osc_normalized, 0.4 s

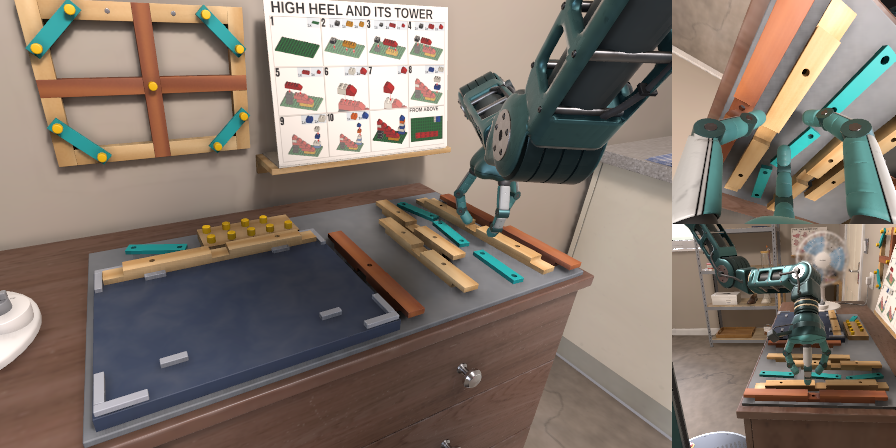R 314 -454 50, 0 0 -100, 38 92 0, 50, tips 0 -33 153, 29 17 152, -29 17 153. Base. Camera 102 296 386, 55 -71 -44, -78 -62 3

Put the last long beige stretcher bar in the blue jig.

[0.000, 0.006, -0.052, 0.006, 0.007, -0.001, 0.32, 0.000, 0.000, 0.000, 0.000, 0.000, 0.000, 0.000, 0.000, 0.000, 0.000, 0.000, 0.000]
